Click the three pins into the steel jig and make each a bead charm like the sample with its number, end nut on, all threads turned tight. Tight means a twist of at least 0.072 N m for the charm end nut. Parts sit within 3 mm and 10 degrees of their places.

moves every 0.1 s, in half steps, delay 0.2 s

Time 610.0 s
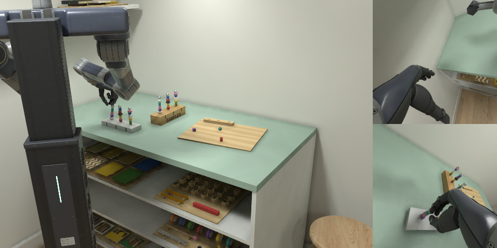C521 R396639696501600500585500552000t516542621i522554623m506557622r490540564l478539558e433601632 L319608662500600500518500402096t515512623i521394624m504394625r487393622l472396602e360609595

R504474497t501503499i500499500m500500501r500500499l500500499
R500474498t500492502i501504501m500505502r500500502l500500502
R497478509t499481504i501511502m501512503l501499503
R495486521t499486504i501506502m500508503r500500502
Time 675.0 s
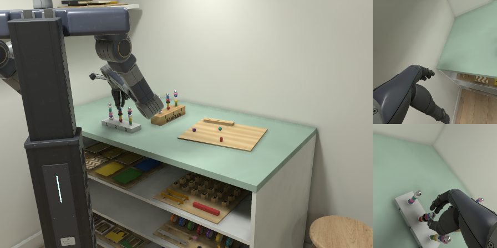C521 R412640686500600500514500599021t515529624i524564625m506565626r490540566l479539559e460614606 L319608662500600500518500402096t515512623i521394624m504394625r487393622l472396602e360608595

Rt500505500i500496500m500495500
Rt500506500i500495500
Rm500494500
Rt500505500i500495500m500494500
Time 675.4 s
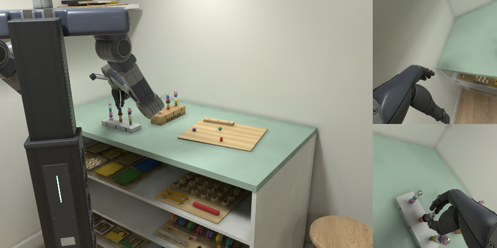C521 R412639686500600500512500599017t515531625i524562625m506562626r490540566l479539559e461614606 L319608662500600500518500402096t515512623i521394624m504394625r487393622l472396602e360608595

Rt500505500i500495500m500494500
Rt500500499i500495500m500499499
Rt500503499i499499500m500497499
Rt501509497i499498499m500495497r500500499
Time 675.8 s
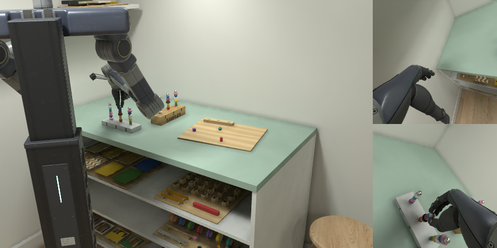C521 R412639686500600500513500599009t515534625i524557626m506558627r490540566l479539559e460614606 L319608662500600500518500402096t515512623i521394624m504394625r487393622l472396602e360608595

Rt502515496i498496498m500493497r500500497l500500497
Rt501513496i499496498
Rr500500497
Rr500500497l501501498
Rt501511497m499492497l501501498
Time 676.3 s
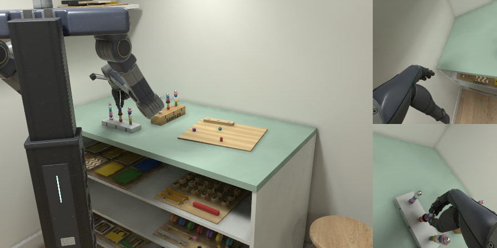C521 R412639686500600500513500599007t515535625i524557625m506558626r490540564l479540557e460614606 L319608662500600500518500402096t515512623i521394624m504394625r487393622l472396602e360608595

Rr500500497l500501498
hold
Rr500501497l500500498
hold
R500500498498504500500t502513496i499495499m500491496r500501498l500501498
R500500498498524500500t502517494i499494498m500490495r500501498
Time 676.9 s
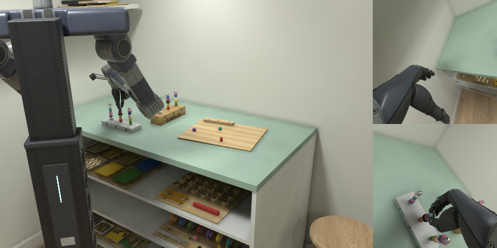C521 R412639686500600500512500599007t514535625i524556625m506558626r490540559l479541553e460614606 L319608662500600500518500402096t515512623i521394624m504394625r487393622l472396602e360608595

R498500498500544500500m500489495
R495500497500554500500t502518493i498493497r499501499l500500499
R498500498500556500500t504520492m499486493r499502499
R498500498500556498500t505522491i498493497m498484492
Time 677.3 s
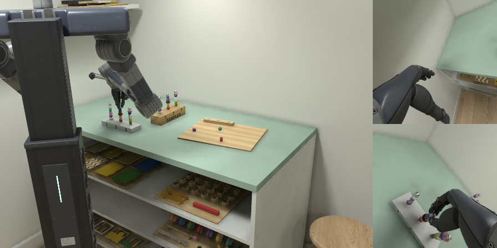C521 R412639687500600500530500596007t514535624i524555625m507559627r490541557l478542551e457614609 L319608662500600500518500402096t515512623i521394624m504394625r487393622l472396602e360608595

R498500498498552498500t506523491
R500498498498532500500
Rt509523491m499482491
hold
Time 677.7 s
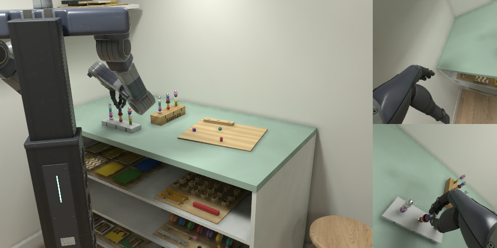C521 R411640687500600500566500575006t511536624i523553624m506560627r490543556l478542551e449612616 L319608662500600500518500402096t515512623i521394624m504394625r487393622l472396602e360608595

R500498498500500500500
Re505496507
hold
hold
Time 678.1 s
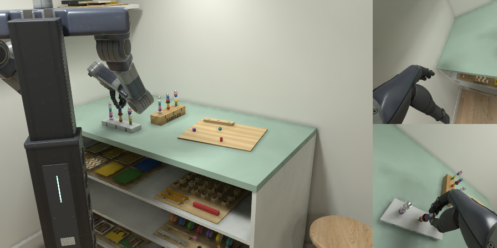C521 R412640687500600499570500572006t513537624i524555625m507559627r490543556l478542551e449612617 L319608662500600500518500402096t515512623i521394624m504394625r487393622l472396602e360609595

hold
Rt508522492i498492497
R500496498
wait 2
Rt504511497i499496499m498491496
Rt500500499i499500500m500499500
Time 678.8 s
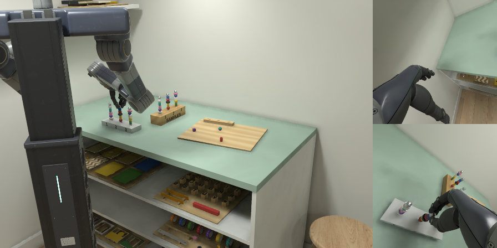C521 R411640687500600499569500572006t513537624i524556625m508559627r490543556l478542551e449611618 L319608662500600500518500402096t515512623i521394624m504394625r487393622l472396602e360609596

Rt500499500i500502500m500502500
Rt500497500i500503500m501503500
R500498498t501497500i500504500m500504500
Rt501496500i500505500m500505499r500499502l500499501
Rt502497500m499502499r501496504l501497503
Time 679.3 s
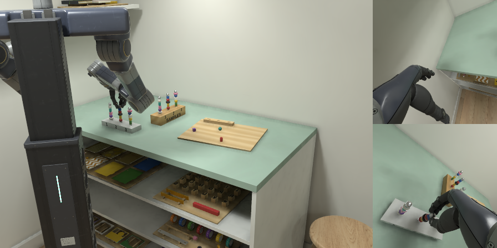C521 R411639687500600499569500572011t512534624i524558625m508561627r490543556l478542551e449611618 L319608662500600500518500402096t515512623i521394624m504394625r487393622l472396602e360609595

Rm499500499r500499505l501498505
Rr500499503
Rt501500500r500501505l500500502
Rl500501503
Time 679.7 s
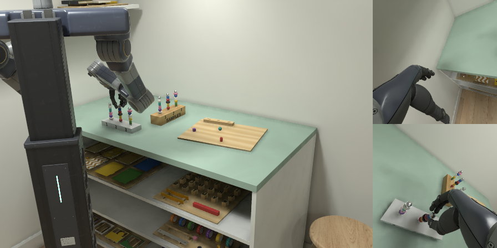C521 R411639687500600499569500572018t514530624i524563625m507565626r490540559l478539554e449611618 L319608662500600500518500402096t515512623i521394624m504394625r487393622l472396602e360609595

hold
Rr500500502
R500498498500490500500t500499500i499502500m500501499l500500501
R500498498500470500500r500499501
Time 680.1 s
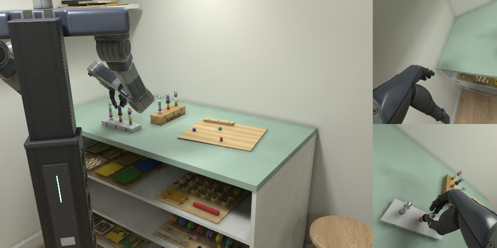C521 R411639687500600499569500572018t515530624i524563625m507564626r490541564l478540558e449611618 L319608662500600500518500402096t515512623i521394624m504394625r487393622l472396602e360609595

R501498496500448500500m500501500r500499501
R503498495500434502500l501499501e542510455
R503498495500426502500
R501498496500424502500
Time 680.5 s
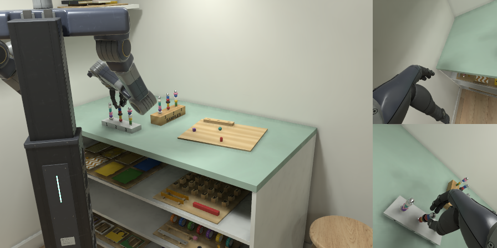C521 R411639687500600499552501586020t515529624i523565625m507565625r490540566l478540558e453613614 L319608662500600500518500402096t515512623i521394624m504394625r487393622l472396602e360609595

R500498498502430502500e538498470
R500498500502442500500
R502500498500462500500
R500500498500482500500
